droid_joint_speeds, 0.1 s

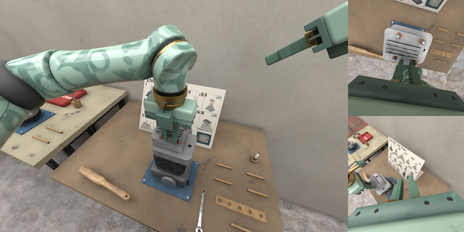R joints 129 67 -80 118 -105 87 -4, 492 -231 472, 59 40 -70, 57 -82 2, 15. L joints 109 15 -82 105 -121 122 30, 411 10 288, -1 1 -100, -34 -94 0, 15. Torso joints 266. Base. Head 0 41. Camera 180 1 568, 75 0 -66, 0 -100 0

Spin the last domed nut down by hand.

[-0.01, 0.00, -0.01, -0.02, 0.00, -0.01, -0.01, 0.86, -0.03, -0.05, 0.03, 0.11, 0.00, 0.01, 0.16, 0.86, 0.000, 0.000, 0.000, 0.00, 0.00, 0.00]
